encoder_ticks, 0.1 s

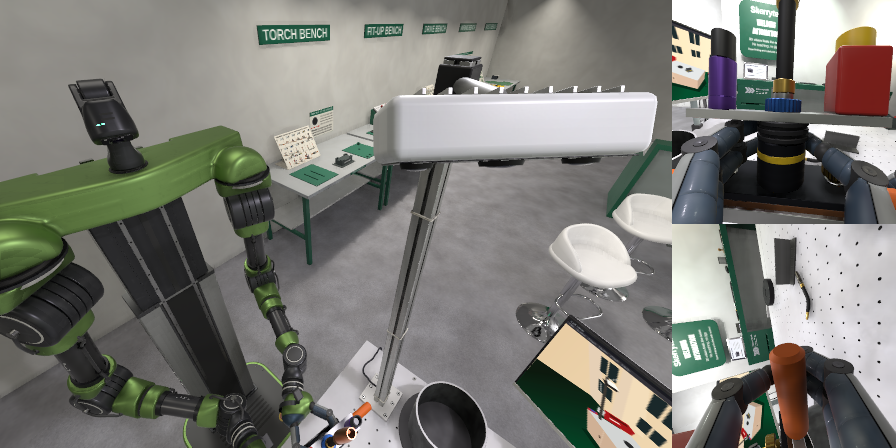R joints -34 -19 103 -120 -47 -65, 523 -111 975, 91 -13 -39, -39 5 -92, 0, tips 0 2 139, 12 2 143, -12 1 143. L joints -21 -18 107 92 -27 -2, 539 25 1023, 99 -14 0, -14 -99 0, 39, tips 0 26 143, 12 -32 147, -12 -28 147. Torso joints 696. Base. Camera 699 -140 1866, -51 62 -59, 77 64 1
1660,1837,3216,682,1509,1314,0,0,2,139,12,2,143,-12,1,143,1805,1846,3262,3093,1746,2021,39,0,26,143,12,-32,147,-12,-28,147,696,0,0,2048

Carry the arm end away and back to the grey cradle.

1659,1835,3217,681,1508,1315,0,0,19,128,12,-14,135,-12,-15,134,1804,1844,3267,3089,1747,2025,24,0,-4,130,12,-4,139,-12,0,136,696,5,1,2048
